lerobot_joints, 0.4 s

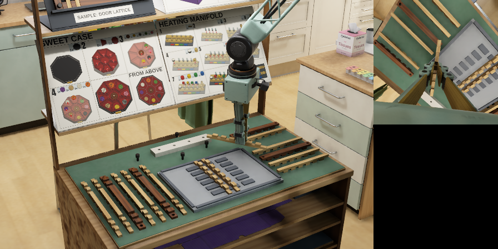R joints -31 37 105 -8 38 1, 690 361 90, 5 -7 -100, -59 80 -9, 11. Torso joints 87. Base. Camera -620 1306 950, 78 -43 -45, -49 -87 0
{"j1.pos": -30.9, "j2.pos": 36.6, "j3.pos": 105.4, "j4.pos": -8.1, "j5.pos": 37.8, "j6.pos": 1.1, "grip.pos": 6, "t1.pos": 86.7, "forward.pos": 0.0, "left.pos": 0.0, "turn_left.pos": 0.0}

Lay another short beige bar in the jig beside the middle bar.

{"j1.pos": -35.2, "j2.pos": 36.2, "j3.pos": 106.2, "j4.pos": -3.3, "j5.pos": 38.4, "j6.pos": 19.3, "grip.pos": 0, "t1.pos": 86.7, "forward.pos": 0.0, "left.pos": 0.0, "turn_left.pos": 0.0}
